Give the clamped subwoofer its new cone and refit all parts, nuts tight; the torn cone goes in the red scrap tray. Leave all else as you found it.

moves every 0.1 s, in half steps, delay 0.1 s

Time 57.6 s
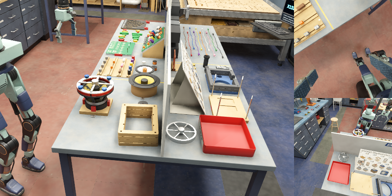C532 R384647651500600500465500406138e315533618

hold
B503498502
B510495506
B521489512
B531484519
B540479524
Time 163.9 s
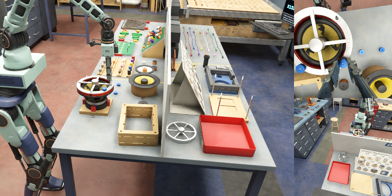C532 R456666572501600500494500600023e388542550

hold
R498500498498530502500
R495500497500578502500
R498500500500606500500
R500498500500614500500
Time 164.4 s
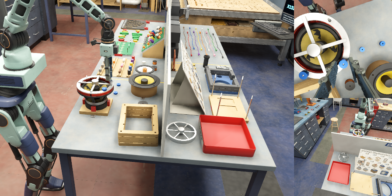C532 R456666572500600500521500598034e388542553

R500498502500618500500
R500500502500618498500
R500500502500616498500
R500500502502616500500
R500500502502616500500
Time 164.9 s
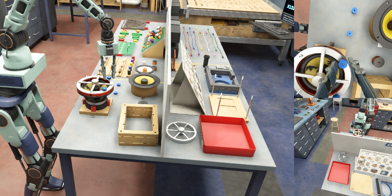C532 R456666572500600499593500536034e387540561

R500500500500616500500
R500500500500616500500
R500500502502618500500
R500500502502618500500
R500500500502616500500
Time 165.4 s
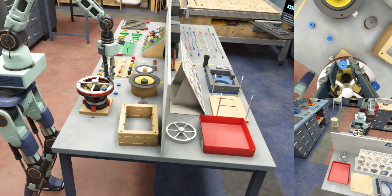C532 R456666572500600500566500425034e387539568

R500500500500616502500
R498500500500618502500
R500500502500618500500
R500500500502616500500
R500500500502616500500
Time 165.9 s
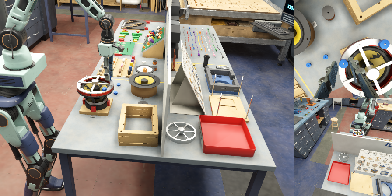C532 R456666572500600499462499407034e387539575

R500500500500616500500e499504535
R500500500500616502500
R500500502502616502500
R500502500500618500500
R500502500500618500500
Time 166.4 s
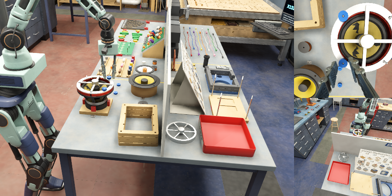C532 R456666572500600500400500492034e387541583

R500500502500616502500
R500500500502616502500
R500500500500590500500
R498500500500544500500
hold
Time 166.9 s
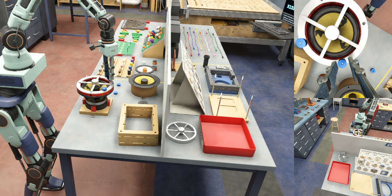C532 R456666572500600500442500582034e387542591

R500500498500500500500
R500500500
R500500500500500500486
hold
hold
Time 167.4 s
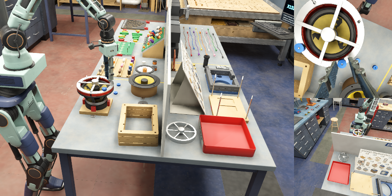C532 R456666572500600500446500584031e387542591

hold
hold
hold
R498500502500472500495
R498500502500426500500
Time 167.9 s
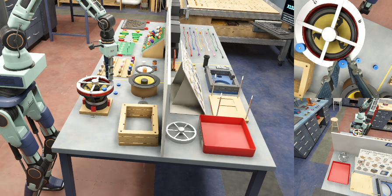C532 R456666572500600500444500583024e387542591

R498500500498394500500
R498500500498382498500
R498500498500380498500
R497500497500384500500
R499498496500382500500
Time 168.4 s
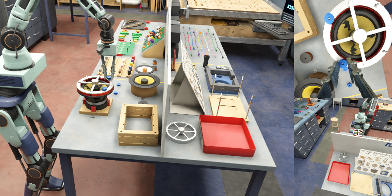C532 R456666572500600499400500509023e387541584

R499498496500382500500
R499498496498382498500
R501498496498384498500
R501498496498384500500
R502498498500384500500
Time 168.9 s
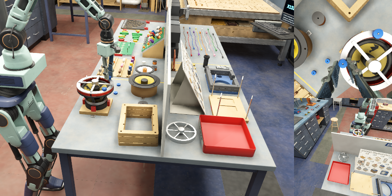C532 R455666572500600500458500409023e387539576

R502498498500384498500
R502498498498382498500
R502498498498382500500
R502498498498382500500
R502498498500384500500
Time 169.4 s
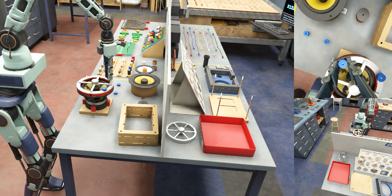C532 R455666572500600500563500422023e387539569

R500498498500382500500
R500498498500382498500
R500498498500384500500
R498498498498382500500
R498500498498382500500
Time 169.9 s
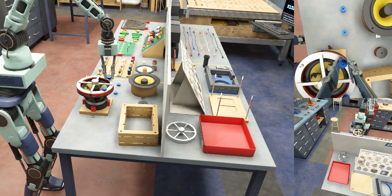C532 R456666572500600500598500521023e387540561

R498500498498382500500
R496500499500382500500
R495500497498382502500
R495500497498384502500
R495500495498410502500
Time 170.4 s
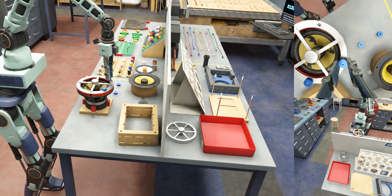C532 R456666572501600500524500597023e388541554

R495500495498456502500
hold
hold
R500500498500500500500
hold
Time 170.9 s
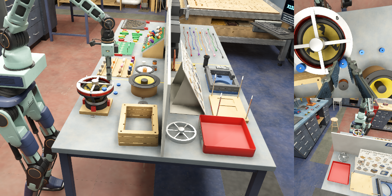C532 R456666572501600500493500600023e388542550

hold
hold
R500500500500500500500
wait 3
R500500500500500500510
hold
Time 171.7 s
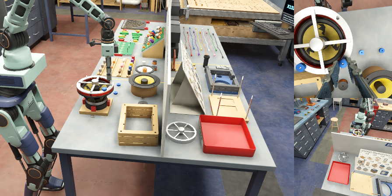C532 R456666572501600500492500600024e388543550

hold
hold
R500500500500502500500
R498500498500530500500
R495500497500572502500
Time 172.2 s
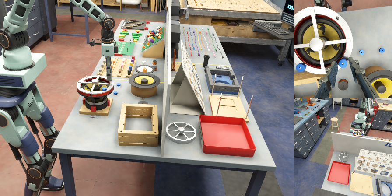C532 R456666572501600500496500600034e388543550

R496500499500596500500
R500500502500604500500
R500500502500604500500
R502500502500604500500
R500498502500602500500
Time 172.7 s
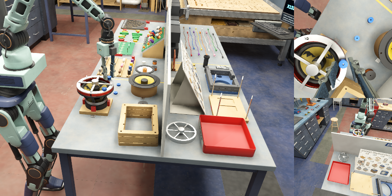C532 R456666572500600500576500565034e387541557

R500498502500604500500
R500500500500604500500
R500500500502604500500
R500500500502602500500
R500500500500602500500
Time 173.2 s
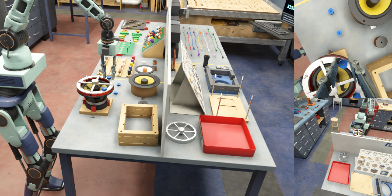C532 R456666572500600500596500472034e387540563

R500500502500602500500
R500500502500604500500
R500500500500604500500
R500500500500602500500
R500500500500576500500
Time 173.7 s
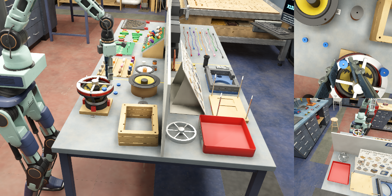C532 R456666572500600500531500405034e387539570

R500500500500534500500
hold
hold
R500500500500500500486
hold
hold
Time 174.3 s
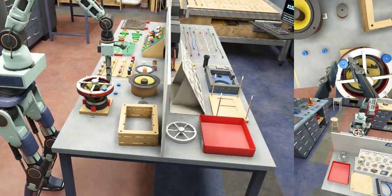C532 R456666572500600499506499400034e387539572

hold
hold
R500500502500472500500
R500500502500430500495
R498500500500404500500
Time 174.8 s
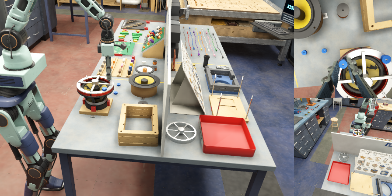C532 R456666572500600499514499401024e387539571

R498498500500396500500
R498498500500396500500
R498498498498396500500
R498498498498396500500
R498498498498396500500
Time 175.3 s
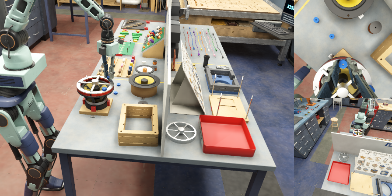C532 R456666572500600500588500453023e387539565

R498498498500396500500
R500498498500398500500
R500498498498398500500
R500498498498398500500
R500500498500396500500
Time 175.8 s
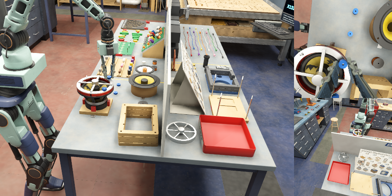C532 R456665572500600500588500547023e387540559

R500500498500398502500
R500500498500424500500
R500500498500466500500
hold
R500500498498500500500
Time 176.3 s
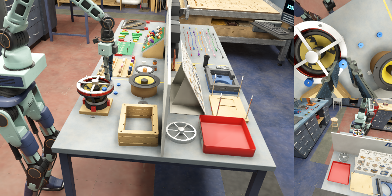C532 R456665572500600500534500594023e387541553

hold
hold
R500488498
R498468498
R500462510500516500500
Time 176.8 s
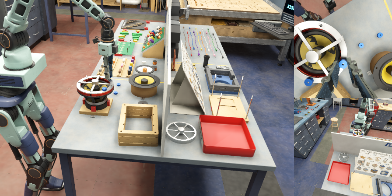C532 R456664572500600500533500594023e387541553

R504472530500540500500
R509486551500564500500
R511494569500582500500
R513496579500594500500
R514498583502600500500
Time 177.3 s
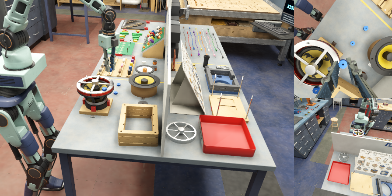C532 R457658582500600499570501571023e386539560

R513500581502600498500
R512500583502602498500
R512500585502602500500
R512504583502600500500
R513514579502602500500
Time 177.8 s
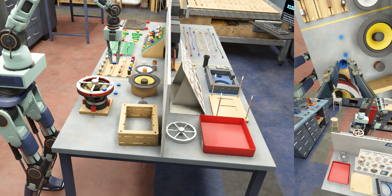C532 R460658602500600499600500494023e391542574

R512524577502602500500
R511538571502602500500e518528566
R509552563502602500500
R507562552502602500500
R506570540502602500500
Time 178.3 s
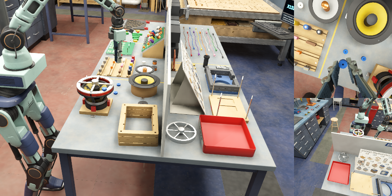C532 R464667625500600500544500410023e396549591

R506576529502602500500
R505580522500602500500
R503580514500600500500
R502578508500596498500
R501570504500572498500
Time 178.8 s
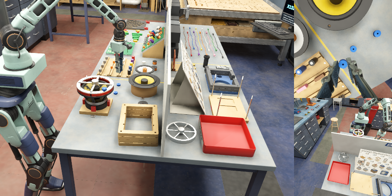C532 R465688632499600499452499412023e402561606

R500562502500538500500
R500548500502514500500
R502532498
R500516498
R500504500500500500500
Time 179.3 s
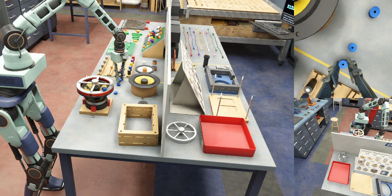C532 R465703632500600500424500435023e406569612

hold
hold
R498500500500500500516
hold
R500500500
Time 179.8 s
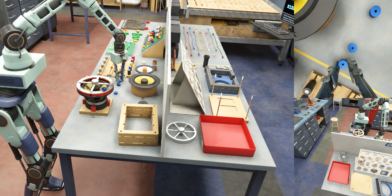C532 R465703632500600500424500435028e406570612

hold
R500498500
R500484500
R500464500500504500500
R500434498500520500500
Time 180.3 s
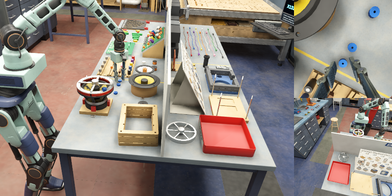C532 R465701632500600500424500435040e405569612

R499412494500538500500
R497394486500550500500
R494386473500558502500
R492388455500560502500
R492402434500560502500
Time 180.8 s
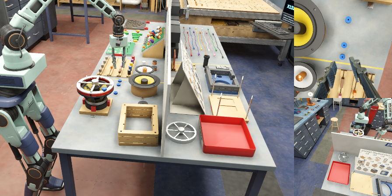C532 R464674628501600500404501472040e394555609

R489424412498560502500
R486450395498560502500
R485476383500560502500
R486492376500560502500
R486500378498560502500
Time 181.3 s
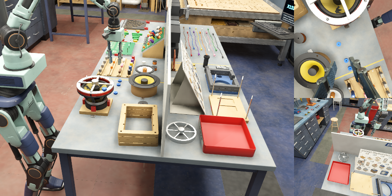C532 R461659601500600501404500529040e385543598

R484502377498560500500
R484500377498560500500
R486500376500560500500
R486502378500560500500
R487502380498558500500
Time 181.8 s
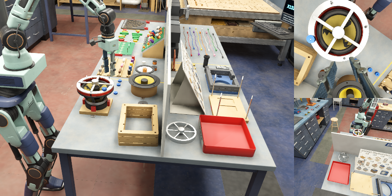C532 R456659567501600501436500577040e384541589

R485502391498552502500
R489502408500544502500
R494504434500532500500
R496506460498520500500
R498504482498510500500
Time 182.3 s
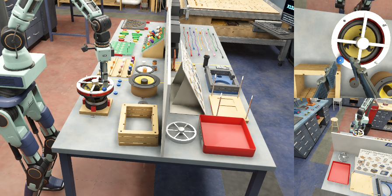C532 R453659542500600501472499596040e389542583

hold
hold
hold
R498504502500526500496e506506517
R498508502500556500500
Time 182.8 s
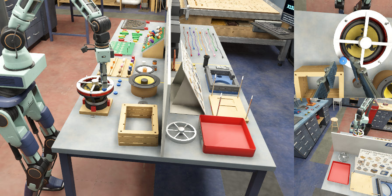C532 R453660541500600500477500597040e390543583

R499512504500576500500
R498518502500580502500
R500526502500552500500
R502530500500520500500
R500520500
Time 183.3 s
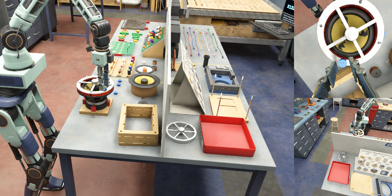C532 R453665542500600500533500594036e394547589

hold
hold
hold
R500500500500498500481
hold
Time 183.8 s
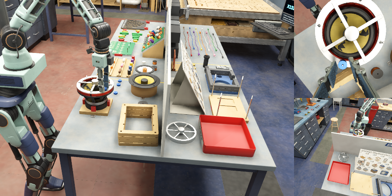C532 R453667542500600500533500594036e396548589

hold
hold
hold
hold
R500498502500474500490
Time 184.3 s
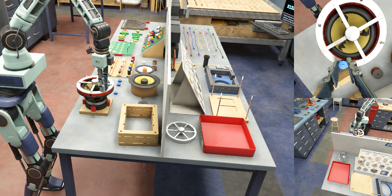C532 R453667541500600500533500594023e396548589

R500498500500428498500
R500498500500394498500
R500498500500382498500
R500498502500382498500
R500498502500384498500
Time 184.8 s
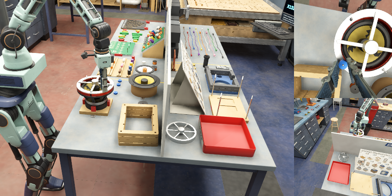C532 R453667541500600500455500589023e394545583

R500496502498382498500
R500496502498382498500
R500496502500382498500
R498496502500382498500
R498496502500384498500
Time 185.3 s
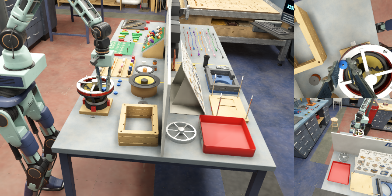C532 R453667541499600499400499500023e391542574

R498496500500382498500
R498496500500384500500
R496496501500384500500
R496496501500384500500
R496496499500382500500
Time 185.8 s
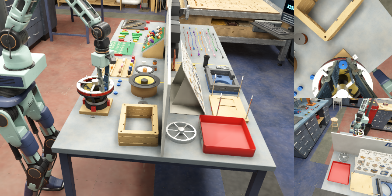C532 R453667542500600499455500411023e388540566

R496496499498382500500
R496496499498384500500
R495496497498384500500
R495496497498382500500
R495496497498382500500
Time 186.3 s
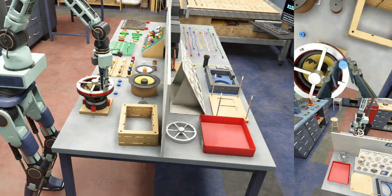C532 R453667542500600500560500420023e386540558

R495496495498382500500
R495496495496384501500
R497496495496384499500
R497496495498384500500
R497496495498384500500
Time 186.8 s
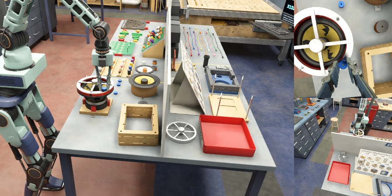C532 R453667542500600500598500519023e385540552

R497496495498384500500
R497496495498384500500
R497496495498410500500
R499496494498456500500
hold
